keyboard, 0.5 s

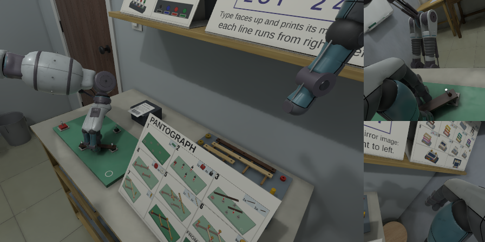R 192 87 174, 0 100 -1, 100 0 7, 119, tips 21 -14 152, 30 130 154, 6 130 155. L -320 565 604, -3 100 -4, 0 4 100, 16, tips 21 -40 153, 33 -76 155, 9 -77 155. Base. Camera 609, 3 58 81, 100 -6 0

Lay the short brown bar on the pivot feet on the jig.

L> z13 thumb -1 9 1 index 0 -9 1 middle 0 -8 0
